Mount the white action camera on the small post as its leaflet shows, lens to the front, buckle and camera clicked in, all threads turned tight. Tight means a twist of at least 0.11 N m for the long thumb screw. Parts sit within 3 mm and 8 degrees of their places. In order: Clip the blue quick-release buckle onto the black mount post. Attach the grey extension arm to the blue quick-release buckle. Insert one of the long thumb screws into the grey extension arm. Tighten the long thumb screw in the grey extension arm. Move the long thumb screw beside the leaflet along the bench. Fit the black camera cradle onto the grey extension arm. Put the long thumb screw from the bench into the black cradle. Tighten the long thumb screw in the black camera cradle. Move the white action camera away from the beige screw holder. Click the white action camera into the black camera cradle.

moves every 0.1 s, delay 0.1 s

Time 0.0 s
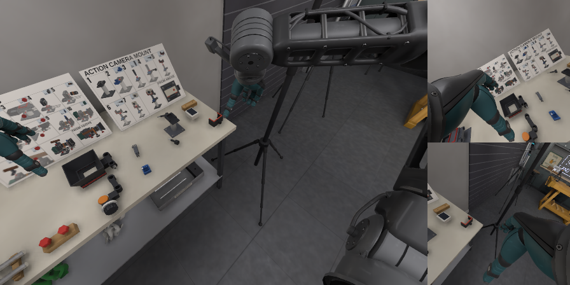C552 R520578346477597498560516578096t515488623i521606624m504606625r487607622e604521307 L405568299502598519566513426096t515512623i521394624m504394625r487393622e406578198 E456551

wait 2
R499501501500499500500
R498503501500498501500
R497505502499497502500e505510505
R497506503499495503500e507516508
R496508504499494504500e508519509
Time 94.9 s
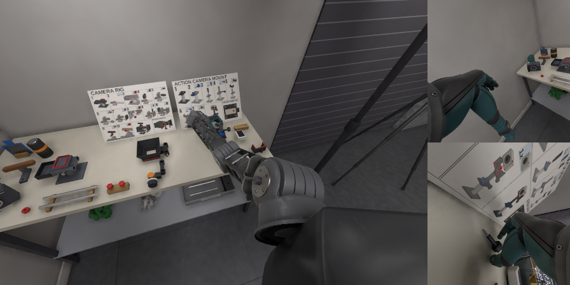C546 R509671447561579493532483593026t514519625i515575625m506543574r490540566e516621348 L383570215489598515598513488096t515512623i521394624m504394625r487393622e451580141 E414546

Ri500495500
R500499501t501505500i500495500
Rt500505500i500495500
Rt500505500i500495500
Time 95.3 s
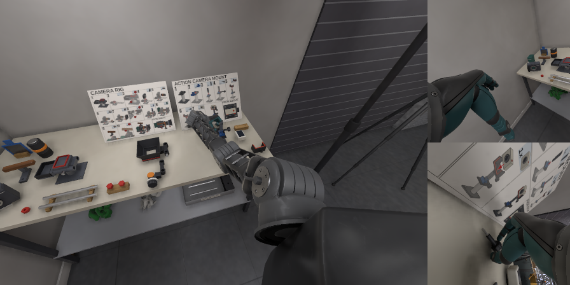C546 R510671447561579493532483593016t515526625i515569626m506543574r490540566e516621348 L383570215489598515598513488096t515512623i521394624m504394625r487393622e451580141 E414546

Rt500505500i500495500
Rt500505500i500494500
Rt500503499i500496499
Rt500510497i501489497m500500498r500500498
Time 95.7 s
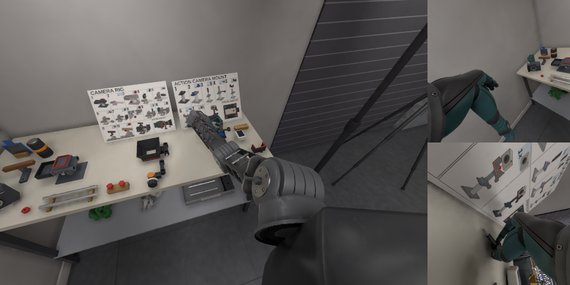C546 R510671447561579494532483593010t515529625i515566626m506543574r490540566e516621348 L383570215489598515598513488096t515512623i521394624m504394625r487393622e451580141 E414546

Rt501517494i502483494m500500497r500500497
Rt502519494i503482494m500500497
Rt502520494i503481494m500500497r500500497
Rt502519494m500500497r500500497
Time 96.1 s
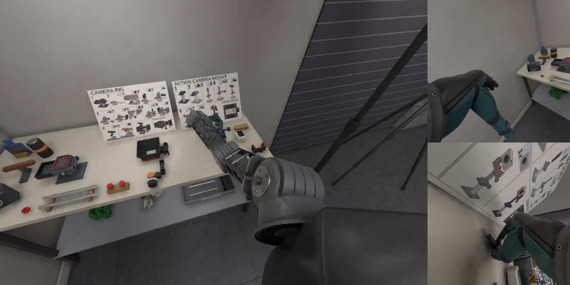C546 R510671447561579494532483593009t515530624i515564625m506543572r490540563e516621348 L383570215489598515598513488096t515512623i521394624m504394625r487393622e451580141 E414546

Rm500500497
R499493499m500500497r500500497
R497480497499499500500
R487477488497493499500m500500497r500501497
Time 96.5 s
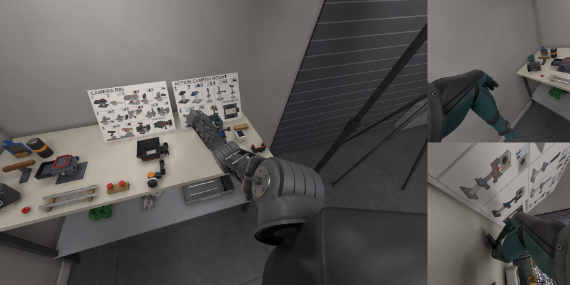C546 R509669447561579494532483593008t515531624i515564626m506543568r490540560e516621348 L383570215489598515598513488096t515512623i521394624m504394625r487393622e451580141 E414546

R472487473493483497500
R464498462490475496500m500500497r500501498
R465498460488471497500
R474491467488470500500e525523476
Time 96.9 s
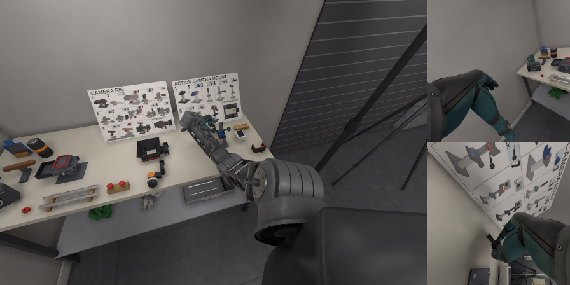C546 R499664436564576502507492599008t515531624i515564626m506543565r490541557e520631340 L383570215489598515598513488096t515512623i521394624m504394625r487393622e451580141 E414546

R482486472489469503500m500501499r500501499
R490487471492469505500
R497491467495468507500
R503497462499468507500
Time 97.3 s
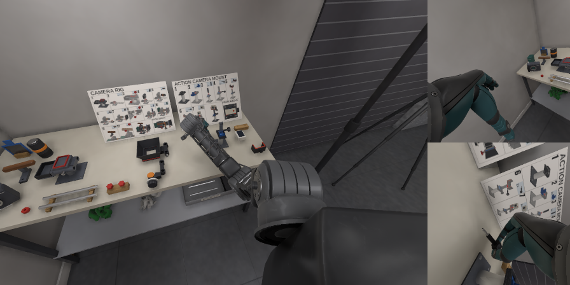C546 R491659424557580519464504593009t515531624i515564626m506544563r490542556e531639330 L383570215489598515598513488096t515512623i521394624m504394625r487393622e451580141 E414546

R507503457502468507500
R510510452504469507500
R511514449506469507500e571498447
R512515451507471507500e576485455
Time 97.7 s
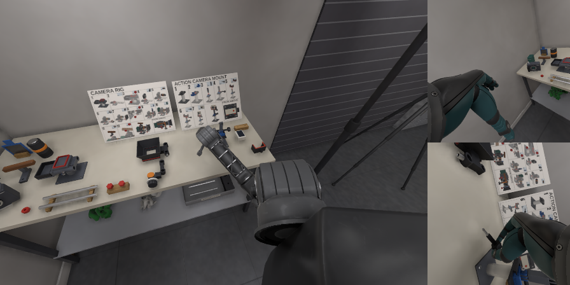C546 R493661406536583543427497568009t515531624i515564626m506544563r490542556e553646313 L383570215489598515598513488096t515512623i521394624m504394625r487393622e451580141 E414546

R512514457507475506500e576471470
R510512467506480505500e566465485
R507509476504485504500e547469492
R504507485502491503500e527481495
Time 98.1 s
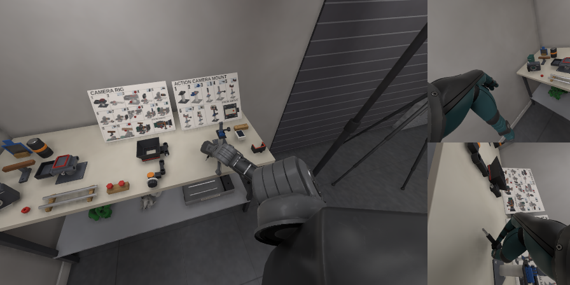C546 R496666390513580559410486540009t515531624i515564626m506544563r490542556e582636300 L383570215489598515598513488096t515512623i521394624m504394625r487393622e451580141 E414546

R501503493e511492497
R500501498500499501500
hold
hold
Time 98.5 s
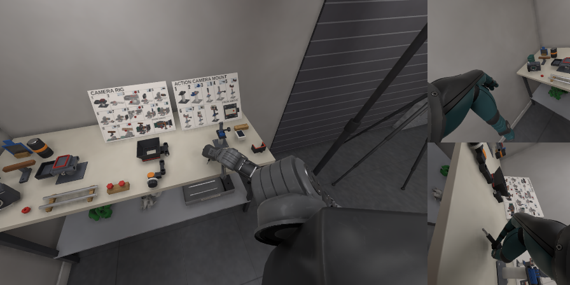C546 R497667388508579560408483535009t515531624i515564626m506544563r490542556e589632298 L383570215489598515598513488096t515512623i521394624m504394625r487393622e451580141 E414546

hold
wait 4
R499502500
R499504500
R500505500
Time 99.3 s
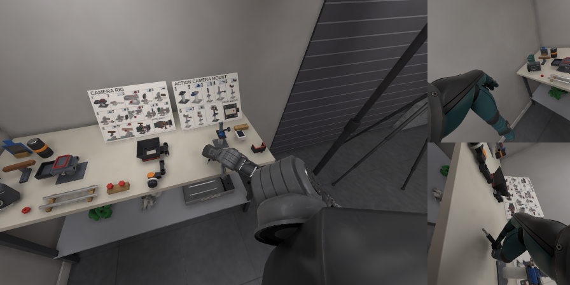C546 R497668388508579560408483535009t515531624i515564626m506544563r490542556e589632298 L383570215489598515598513488096t515512623i521394624m504394625r487393622e451580141 E414546

R501505500
R501506501501500500500
R500506501
R500505500
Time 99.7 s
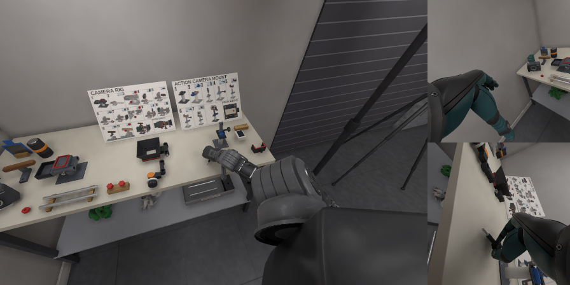C546 R497669388508579560408483535009t515531624i515564626m506544563r490542556e588632298 L383570215489598515598513488096t515512623i521394624m504394625r487393622e451580141 E414546

R500504500
R501505500
R500505500
R500500500
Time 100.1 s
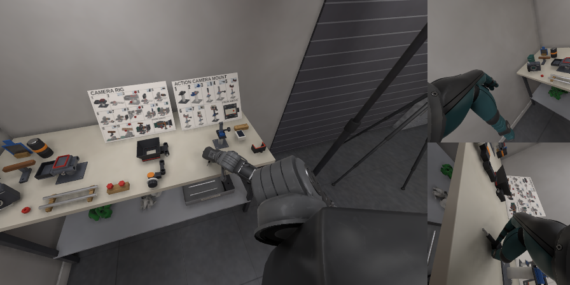C546 R497672388508579561408483535009t515531624i515565626m506544563r490542556e588633297 L383570215489598515598513488096t515512623i521394624m504394625r487393622e451580141 E414546

hold
hold
hold
hold
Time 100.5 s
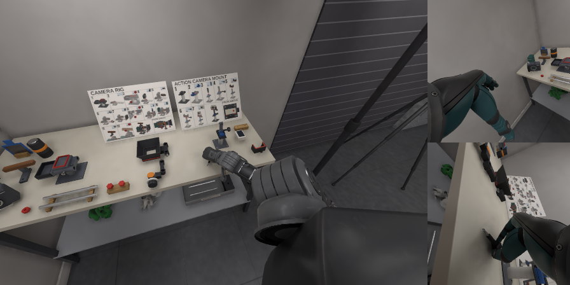C546 R497672388508579561408483535009t515531624i515565626m506544563r490542556e588633297 L383570215489598515598513488096t515512623i521394624m504394625r487393622e451580141 E414546

hold
Rt501518495m500501499r500501500
Rt500509498i501491498
Rt500499500i500501500m500499500r500499500
Rt500498500i500502500m500499501r500499500
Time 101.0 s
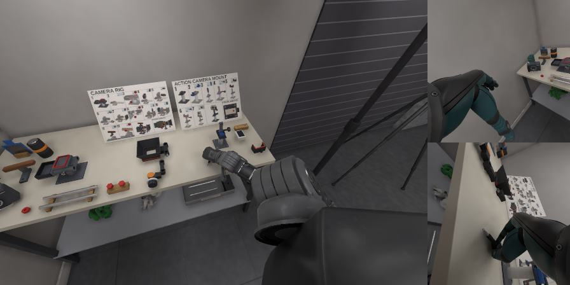C546 R497672388508579561408483535010t515530625i515565626m506545563r490543556e588633297 L383570215489598515598513488096t515512623i521394624m504394625r487393622e451580141 E414546

Rt500496500i500504500
Rt500488500i500511500m500500502r500499503
Rm500500506r500499505
Rt501492500i500506500m500499507r500499506
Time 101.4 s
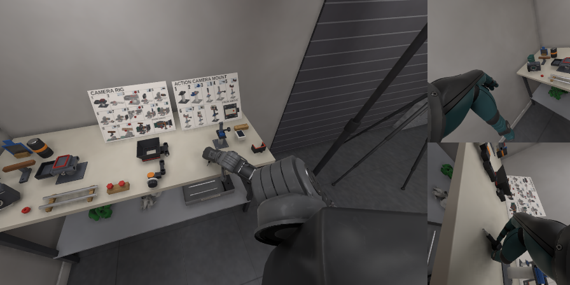C546 R497672388508579561408483535017t514525625i515570626m506544564r490542556e588633297 L383570215489598515598513488096t515512623i521394624m504394625r487393622e451580141 E414546

Rm500499507r500499506
Rm500500505r500499505
hold
Rm500501502r500500502
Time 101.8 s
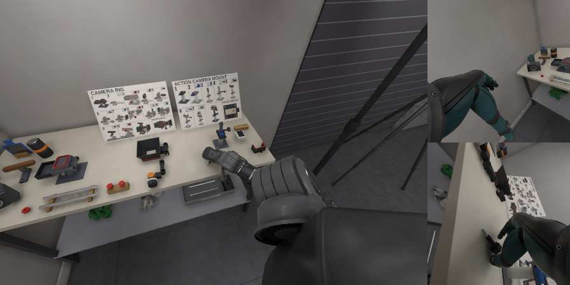C546 R497672388508579561408483535027t514518625i515576626m506543572r490540564e588633297 L383570215489598515598513488096t515512623i521394624m504394625r487393622e451580141 E414546

hold
Rm500500501
Rt502499500
hold
R500497499t502492499i500506499
